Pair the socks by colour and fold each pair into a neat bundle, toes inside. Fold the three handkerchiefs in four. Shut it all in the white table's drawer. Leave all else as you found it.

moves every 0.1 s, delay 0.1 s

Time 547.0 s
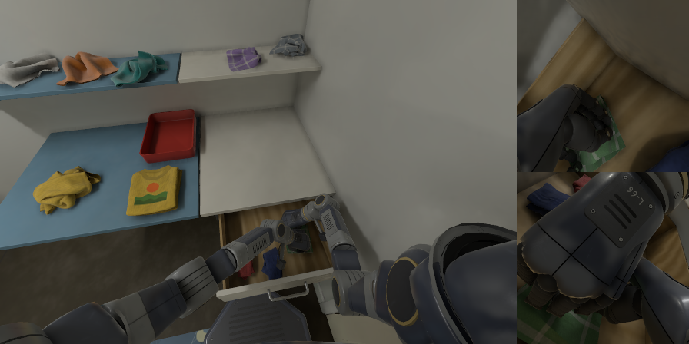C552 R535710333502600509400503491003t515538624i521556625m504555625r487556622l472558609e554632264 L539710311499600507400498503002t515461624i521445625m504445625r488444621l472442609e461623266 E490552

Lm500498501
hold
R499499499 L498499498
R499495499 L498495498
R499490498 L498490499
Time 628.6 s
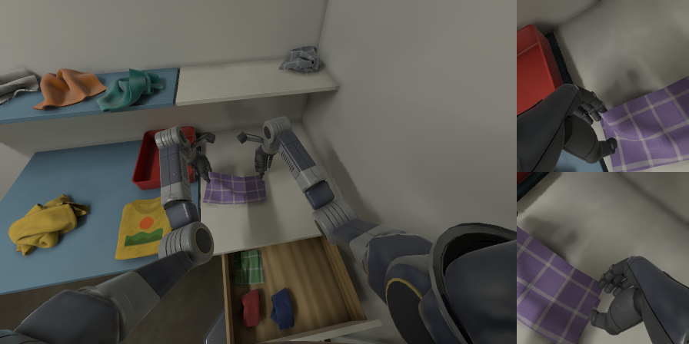C552 R501656365492591460483539591036t515521624i521572626m504572625r487573621l473574610e548618295 L450656360527590467516462409036t515479624i521428625m504428625r488427622l472425609e459615278 E490552

R500482492509500501500 L500483493508500502500
R500485492508500501500 L501485493508500501500
R500491494505500501500 L500491495
hold
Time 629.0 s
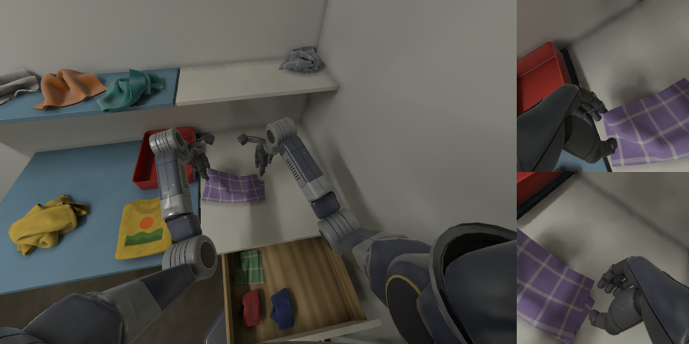C552 R501648364489596473483525595036t515521624i521572626m504572625r487573621l473574610e550622290 L450648359524595479517475405036t515479624i521428625m504428625r488427622l472425609e461619272 E490552

L499500499
hold
hold
R497501499i500499500r500498500l500499500 L499500500t500496500i500502500m500504500r500505500l500505500
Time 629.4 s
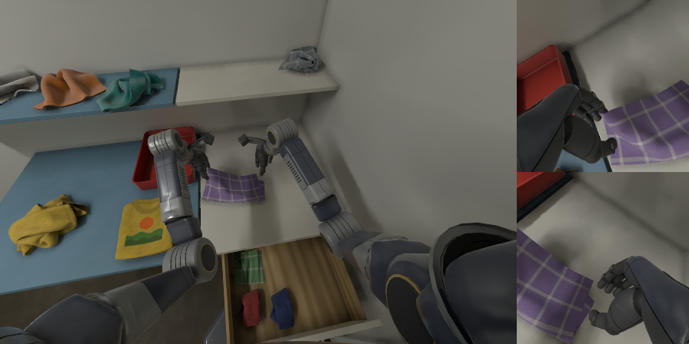C552 R501647363488596476483522596036t515521624i521572626m504572625r487573621l473574610e551622289 L451647358525595482517477404036t515479624i521428625m504428625r488427622l472425609e461620272 E490552

R495503500501500499500t500506499i500496499m500499499 L499500502t500495500i500503500r500506500
R494505501502500498500t500502500i500498500m500498500 L498500504m500504500r500506500l500505500
R492506502502499498500t500507499i500497499 L498500505t500496500i500503500m500504500r500506500l500505500
R491507502502499498500t501512498i500494499m500497500 L498500506i500503500m500504500r500506500l500505500
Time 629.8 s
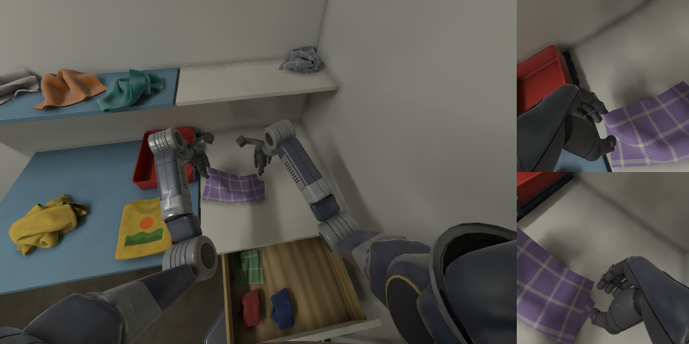C552 R500648364490597477483521596031t515524624i521570625m504571625r487571621l473574610e550622289 L450647360525595482517477404029t515475624i521430625m504431625r488433622l472430609e461619273 E490552

R492507501502500497500t500498500i500501500m500500501 L498501506t499497500i500503500m500504500r500506500l500505500
R492507501503500497500 L498502506t499497500i500503500m500504500r500506500l500505500
R492508501503499498500m500501500 L499502506t500496500i500503500m500504500r500506500l500505500
R493508500503499498500 L499501506t500496500i500503500m500504500r500506500l500505500
